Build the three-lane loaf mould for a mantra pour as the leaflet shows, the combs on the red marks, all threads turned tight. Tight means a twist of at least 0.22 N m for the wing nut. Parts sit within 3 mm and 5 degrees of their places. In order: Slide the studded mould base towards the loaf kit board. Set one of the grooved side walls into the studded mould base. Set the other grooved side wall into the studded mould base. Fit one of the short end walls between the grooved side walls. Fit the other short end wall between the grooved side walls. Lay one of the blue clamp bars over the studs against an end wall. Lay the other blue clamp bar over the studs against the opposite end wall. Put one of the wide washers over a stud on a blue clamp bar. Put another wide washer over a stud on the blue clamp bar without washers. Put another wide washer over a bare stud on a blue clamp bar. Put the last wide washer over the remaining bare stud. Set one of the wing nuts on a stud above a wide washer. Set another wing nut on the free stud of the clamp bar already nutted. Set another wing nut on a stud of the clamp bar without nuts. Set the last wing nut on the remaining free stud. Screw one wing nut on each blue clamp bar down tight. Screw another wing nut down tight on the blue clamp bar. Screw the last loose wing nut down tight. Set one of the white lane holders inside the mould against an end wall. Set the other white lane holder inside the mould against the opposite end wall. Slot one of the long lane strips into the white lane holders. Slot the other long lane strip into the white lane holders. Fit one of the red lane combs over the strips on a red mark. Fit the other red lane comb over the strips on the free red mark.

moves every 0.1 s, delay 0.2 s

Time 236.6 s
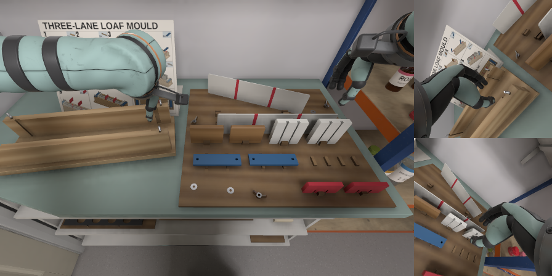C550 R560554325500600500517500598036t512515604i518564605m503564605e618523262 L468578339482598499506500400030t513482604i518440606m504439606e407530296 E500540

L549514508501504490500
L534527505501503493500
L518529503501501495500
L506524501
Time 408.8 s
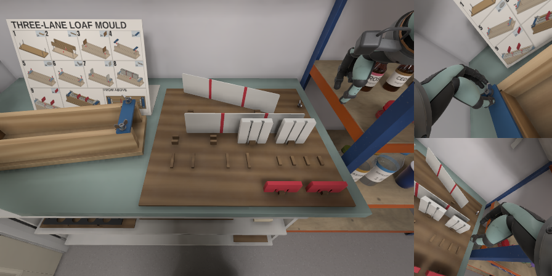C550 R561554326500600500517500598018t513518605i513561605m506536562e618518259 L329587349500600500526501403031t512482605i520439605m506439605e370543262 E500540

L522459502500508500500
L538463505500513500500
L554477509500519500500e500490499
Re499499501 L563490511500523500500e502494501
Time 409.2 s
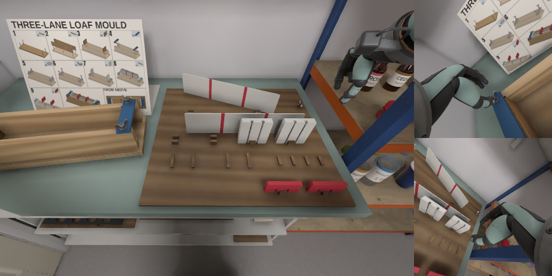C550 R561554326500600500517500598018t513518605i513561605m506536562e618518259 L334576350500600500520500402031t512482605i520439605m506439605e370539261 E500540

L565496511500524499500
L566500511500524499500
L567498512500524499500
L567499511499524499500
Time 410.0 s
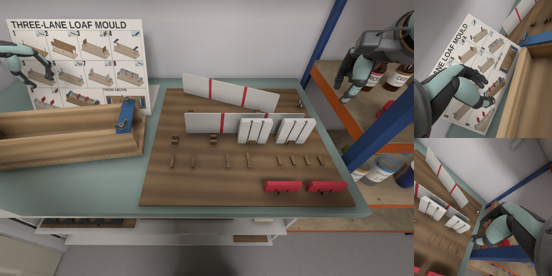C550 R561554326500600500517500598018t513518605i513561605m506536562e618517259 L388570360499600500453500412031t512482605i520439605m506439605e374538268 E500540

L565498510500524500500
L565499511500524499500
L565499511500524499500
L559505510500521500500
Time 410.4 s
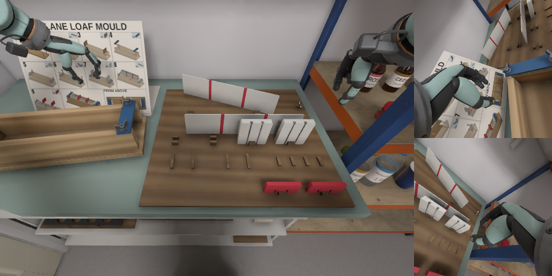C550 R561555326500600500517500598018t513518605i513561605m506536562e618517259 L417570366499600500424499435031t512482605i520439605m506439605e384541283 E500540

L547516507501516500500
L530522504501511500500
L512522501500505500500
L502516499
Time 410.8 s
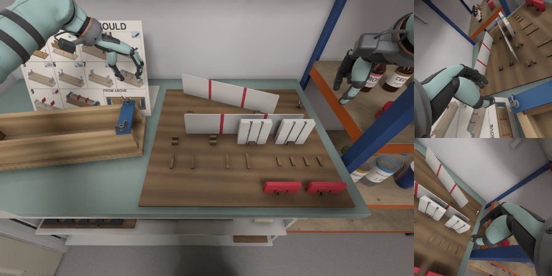C550 R561555326500600500517500598018t513518605i513561605m506536562e618517258 L444575371500600500407500464031t512482605i520439605m506439605e403546296 E500540

L499506498501500499500
hold
L500498499500500500500
L500498499
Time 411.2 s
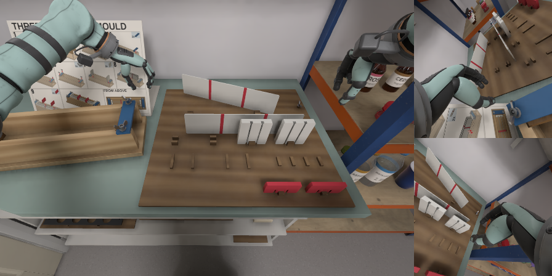C550 R561554326500600500517500598018t513518605i513561605m506536562e618517258 L446581371500600500406500466031t512482605i520439605m506439605e403548297 E500540

hold
hold
hold
L498499498
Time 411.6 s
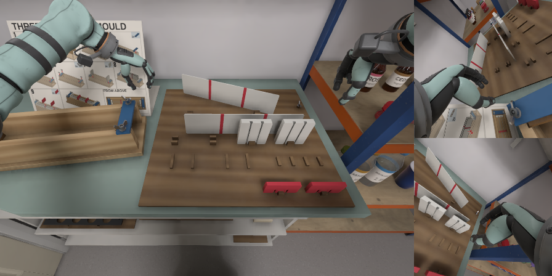C550 R561554326500600500517500598018t513518605i513561605m506536562e618517258 L446581372500600500406500466031t512482605i520439605m506439605e404548297 E500540

L498499498
hold
hold
B499500497
B498499488
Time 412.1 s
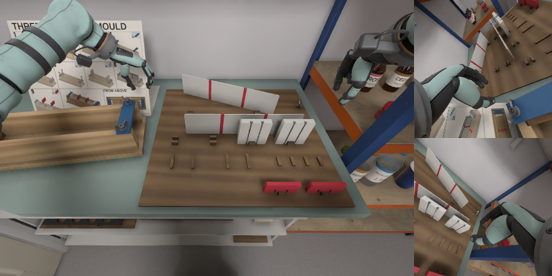C550 R561554326500600500517500598018t513518605i513561605m506536562e618517258 L445581371500600500406500466031t512482605i520439605m506439605e403548297 E500540

B495499474
B492498460
B490498448
B488497439
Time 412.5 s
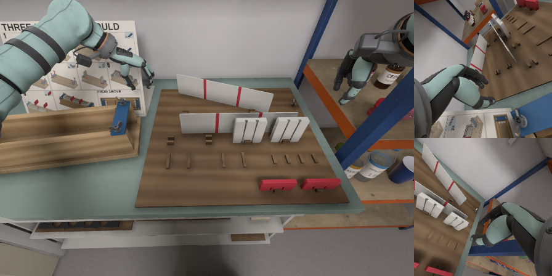C550 R561554325500600500517501598018t513518605i513561605m506536562e618517258 L445582371500600500406500466031t512482605i520439605m506439605e404548296 E500540

B486497433
B486497430
B486497429
B486497432
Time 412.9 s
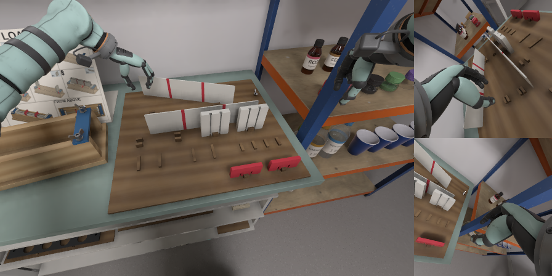C550 R561554325500600500517500598018t513518605i513561605m506536562e618517258 L445581371500600500406500466031t512482605i520439605m506439605e403548296 E500540

B488498438
B490498447
B492498459
B494499472
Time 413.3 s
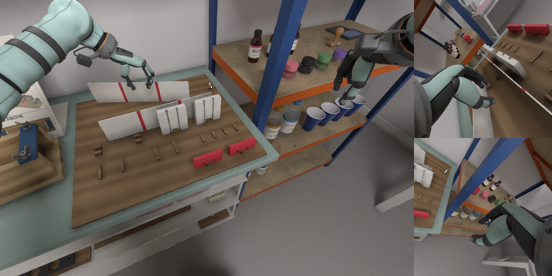C550 R561554326499600500517500598018t513518605i513561605m506536562e617517259 L445581372500600500406500466031t512482605i520439605m506439605e403548297 E500540

B497499486
B504497497
B514493501
B525487501
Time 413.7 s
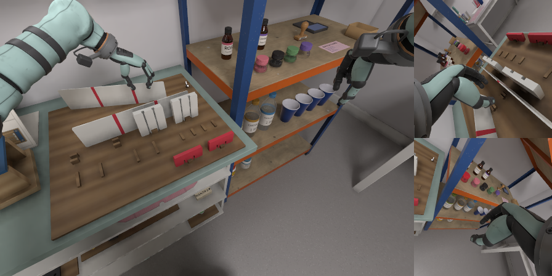C549 R561554326500600500517500598018t513518605i513561605m506536562e618517260 L445581372500600500406500466031t512482605i520439605m506439605e404548298 E500540

B536480500
B545475500
B550473500
B552471499
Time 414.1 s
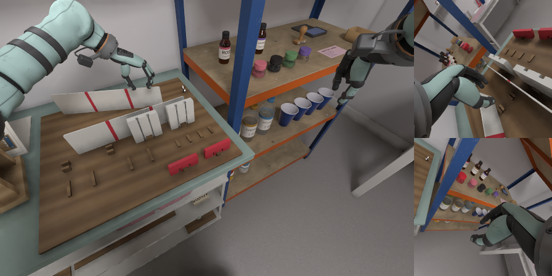C549 R561554327500600500517500598018t513518605i513561605m506536562e619518261 L446581373500600500406500466031t512482605i520439605m506439605e406549299 E500540

B552471499
B549473500
B543476500
B535481500
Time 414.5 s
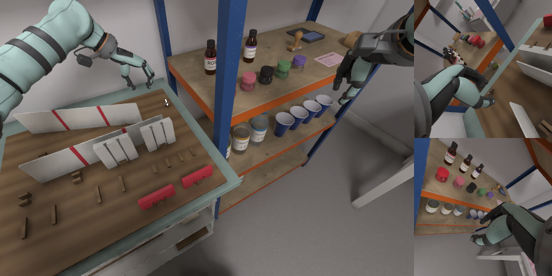C550 R561555326499600500517501598018t513518605i513561605m506536562e618517258 L445582371500600500406500466031t512482605i520439605m506439605e403548296 E500540

B525487500
B513493500
hold
hold
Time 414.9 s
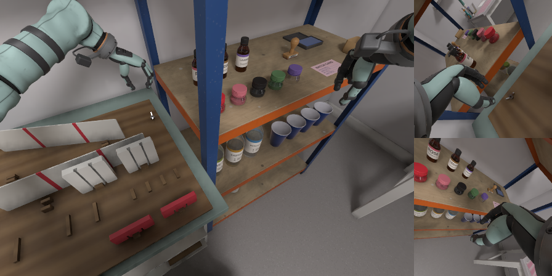C550 R561555325499600499517501598018t513518605i513561605m506536562e617517256 L445582370500600499406499466031t512482605i520439605m506439605e402548294 E500540

hold
hold
hold
hold
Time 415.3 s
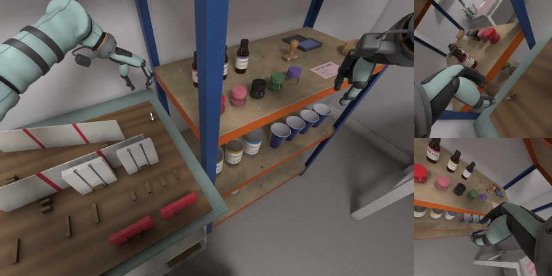C549 R561554326500600500517500598018t513518605i513561605m506536562e618517259 L445581372500600500406500466031t512482605i520439605m506439605e404548298 E500540

hold
hold
hold
L500500498t500497500i500501500m500501500
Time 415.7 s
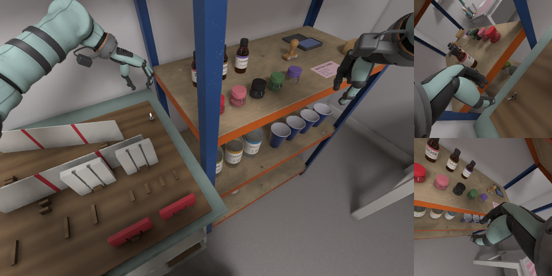C550 R561555326500600499517501598018t513518605i513561605m506536562e618517258 L445582371500600500406500466031t512482605i520439605m506439605e403548296 E500540

L500508499t501496500i500502500
L500517500t501490498i500504499m500504499
L501527500t500497500i500501500m500501500
L501535499t500501500i500502500m500502500
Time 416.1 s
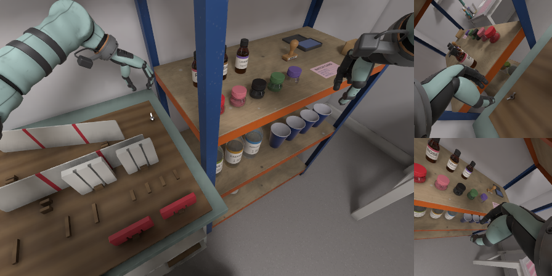C550 R561554326500600500517500598018t513518605i513561605m506536562e618517259 L445583371500600500406500466028t512481605i520440605m506440605e403549297 E500540

L500536499
L500533500i500501500
L501525499t500501500
L500516499
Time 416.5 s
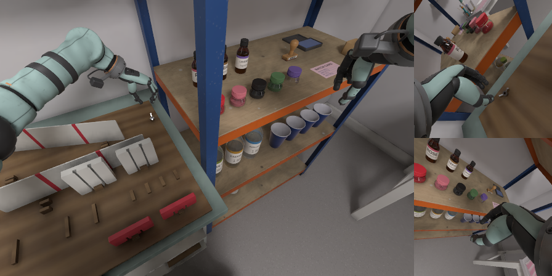C550 R561554326500600500517500598018t513518605i513561605m506536562e618517258 L446598372500600500406500466023t513478604i520442605m506442605e404557296 E500540

L500507499
hold
hold
L500498498
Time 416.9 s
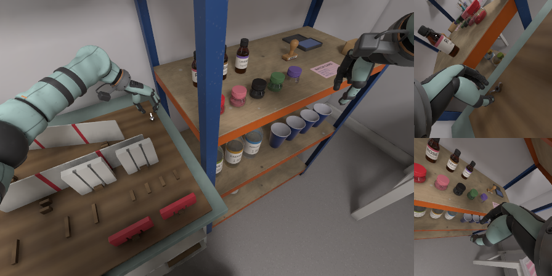C550 R561554326500600500517500598018t513518605i513561605m506536562e618517258 L446606372500600500406500466024t513479604i520443605m506442605e405562296 E500540

hold
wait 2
L502499495500497500500
L504500490500495500500
L504504490501495500500
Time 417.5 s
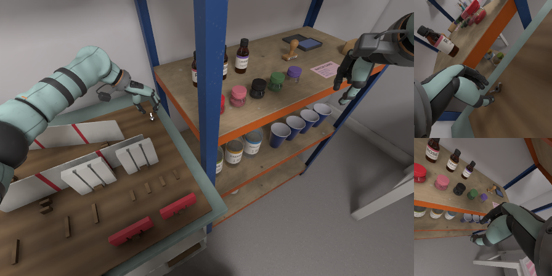C550 R561555326500600500517500598018t513518605i513561605m506536562e618517258 L446607371500600500407500464024t513479604i520443605m506442605e404562295 E500540

L502509492500496499500
L501511496
L500511498500500500500
L500506499
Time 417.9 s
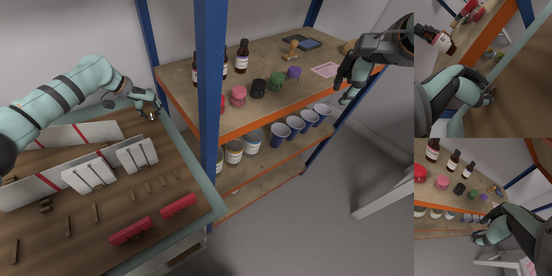C550 R561554326500600500517500598018t513518605i513561605m506536562e618517259 L448610369500600500409500459024t513479604i520443605m506442605e400563293 E500540

L500501499
hold
Lt500497500i500503500m500503500
Lt500495500i500505500m500505500
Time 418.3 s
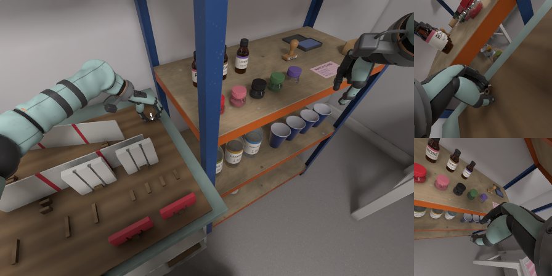C550 R561554326500600500517500598018t513518605i513561605m506536562e618517259 L448612369500600500409500460024t513479604i520443605m506442605e401565293 E500540

hold
Lt500495500i500505500m500505500
Lt500495500i500505500m500505500
Lt500494500i500505500m500505500
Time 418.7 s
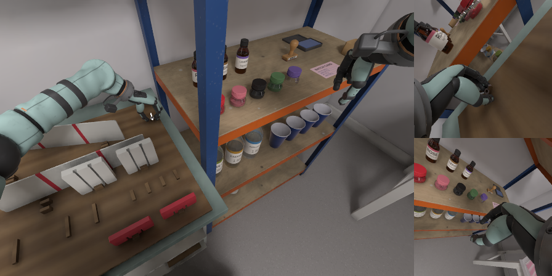C550 R561554326500600500517500598018t513518605i513561605m506536562e618517259 L447612369500600500409500460017t513477605i520447605m506447605e401565293 E500540

Lt500494500i500505500m500505500
Lt500493500i500506500m500505500
Lt500497499i500506500m500501500
Lt500493498i499502499m500502499
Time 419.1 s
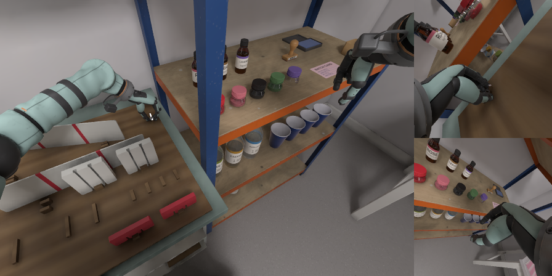C550 R561554326500600500517500598018t513518605i513561605m506536562e618517259 L447612369500600500409500460009t513474606i520453606m506452606e401565293 E500540

Lt501486495i498504497m499505497
Lt502479493i498506497m499508496
L500499499t502479492i498507496m499509495
L500492499e500494501
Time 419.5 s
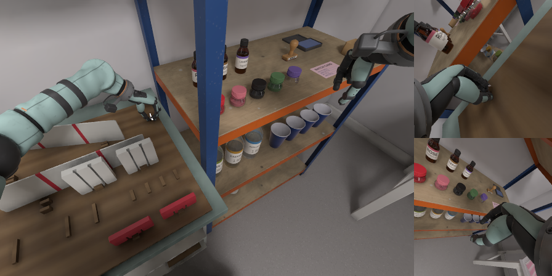C550 R561554326500600500517500598018t513518605i513561605m506536562e618517259 L447612369500600500409500460006t513472605i520455605m505453605e401565293 E500540

L501484499m499510495
L500474499t500488496i499505498m500508496
L500467498
L500460498t499488496
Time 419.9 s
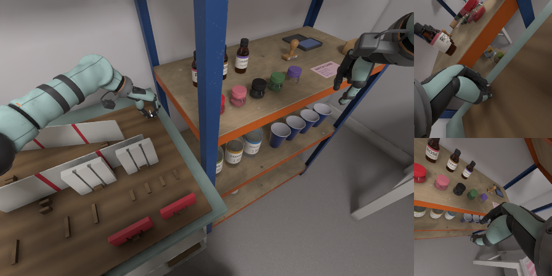C550 R561554326500600500517500598018t513518605i513561605m506536562e618517258 L448608369500600500409500460005t514470604i519454605m505452605e400563293 E500540

L499456498
L500455499
L500457499
L500466499i499504499
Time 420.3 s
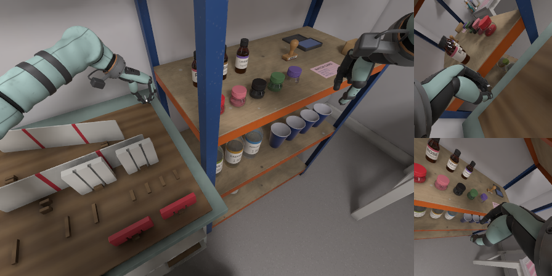C550 R561554326500600500517500598018t513518605i513561605m506536562e618517258 L447591369500600500409500460005t513471605i520455605m506452605e399555294 E500540

L500476498
L500487498
L500495499
hold
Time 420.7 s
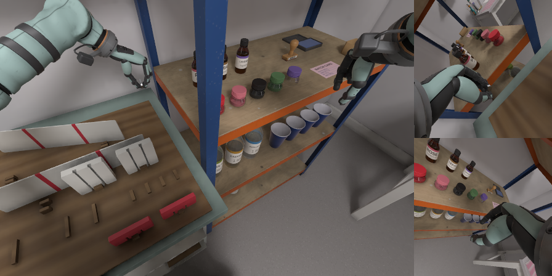C550 R561554326500600500517500598018t513518605i513561605m506536562e618517259 L448577369500600500409500460006t513471605i520454605m506452605e400547295 E500540

hold
hold
hold
B498502501
B492509504
